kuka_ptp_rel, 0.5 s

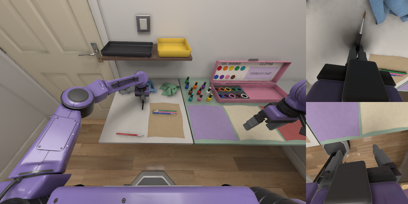R joints 110 106 89 122 -32 -139 70, 334 -470 175, 0 0 -100, 0 -100 0, 94. L joints 96 8 63 54 -44 -86 64, 623 71 12, 0 0 -100, -3 -100 0, 11. Torso joints 658. Base. Head 0 50. Camera 127 0 589, 64 0 -77, 0 -100 0

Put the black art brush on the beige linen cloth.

R: PTP_REL {A1 0.00, A2 0.05, A3 0.03, A4 0.05, A5 0.02, A6 -0.02, A7 0.02}
L: PTP_REL {A1 1.33, A2 0.44, A3 0.18, A4 0.75, A5 0.97, A6 -1.16, A7 0.06}
L: GRIP(6.7)
